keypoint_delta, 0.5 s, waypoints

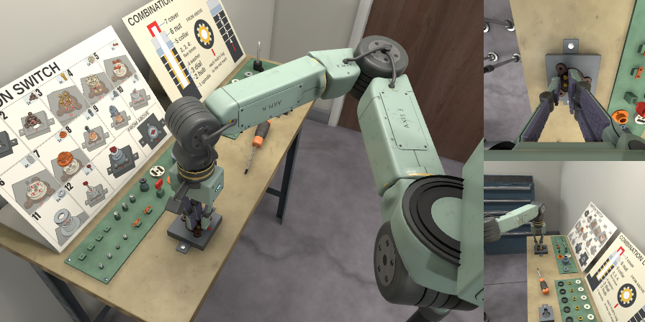R -64 597 428, 0 100 0, -90 0 43, 12. Base. Camera 1457, 2 71 71, 100 -4 0

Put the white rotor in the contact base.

R491467512533501492468501507 B500500500
